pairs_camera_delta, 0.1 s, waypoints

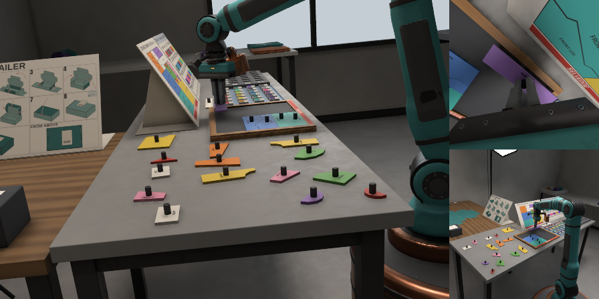R -15 -159 1431, 9 95 30, -84 -9 53, 11. Camera 331, -9 -95 -30

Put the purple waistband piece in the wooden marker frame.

position x=+1 y=+18 z=+5 grip=-3
